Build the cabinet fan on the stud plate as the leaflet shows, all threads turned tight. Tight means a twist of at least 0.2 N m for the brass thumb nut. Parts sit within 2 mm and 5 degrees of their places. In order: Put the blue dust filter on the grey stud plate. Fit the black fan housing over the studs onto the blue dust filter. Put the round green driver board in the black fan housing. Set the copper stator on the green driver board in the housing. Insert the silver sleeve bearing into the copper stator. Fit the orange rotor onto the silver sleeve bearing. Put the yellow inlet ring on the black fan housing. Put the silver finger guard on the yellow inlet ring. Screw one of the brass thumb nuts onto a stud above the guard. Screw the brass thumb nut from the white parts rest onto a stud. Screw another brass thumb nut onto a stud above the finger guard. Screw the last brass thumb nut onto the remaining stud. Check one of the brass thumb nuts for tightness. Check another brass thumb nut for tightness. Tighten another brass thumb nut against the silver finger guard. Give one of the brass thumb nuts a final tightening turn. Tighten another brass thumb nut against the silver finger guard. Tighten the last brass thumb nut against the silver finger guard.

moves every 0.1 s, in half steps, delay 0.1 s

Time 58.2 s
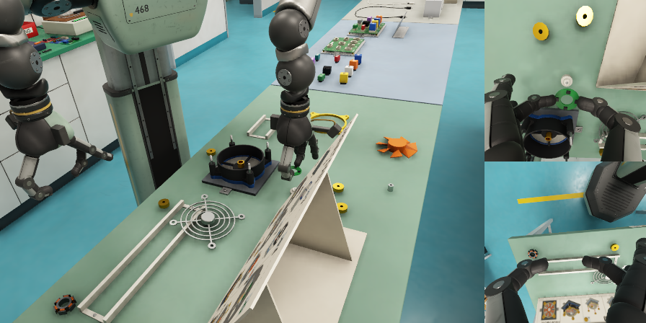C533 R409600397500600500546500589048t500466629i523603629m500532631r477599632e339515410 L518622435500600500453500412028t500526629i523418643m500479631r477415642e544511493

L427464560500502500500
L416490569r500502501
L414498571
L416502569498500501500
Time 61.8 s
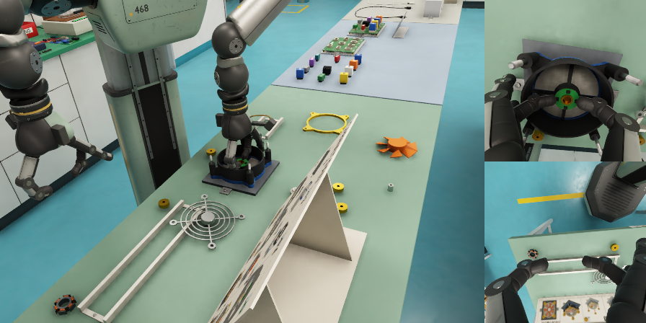C533 R409600397500600500546500589048t500466629i523603629m500532631r477599632e339515410 L489634460503600499458500409028t500526629i523418643m500479631r477417643e540517488

Lt500502500m500498500
Lt500502500
Lt500504500m500496500
Lm500495500
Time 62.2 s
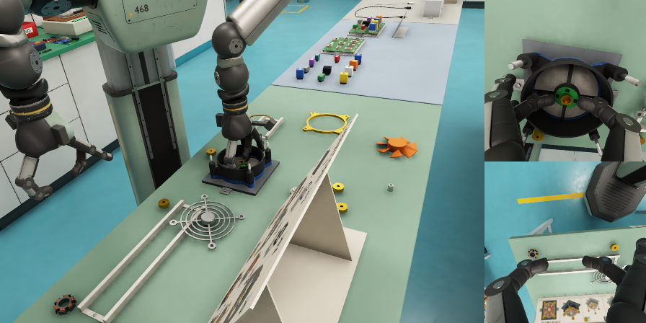C533 R409600397500600500546500589048t500466629i523603629m500532631r477599632e339515410 L489634460503600499458500409031t500527629i523418643m500478631r477417643e540517488

Lt500504500
Lt500504500m500494500
hold
Lt500505500m500493501
Lm500492502
hold
Lt500506501m500491502
Lm500490502
hold
Lt500507502m500489502
hold
Lt500508502m500488502
Lm500487503
Lt500508502
Lm500486503
Lt500509502
Lm500486503
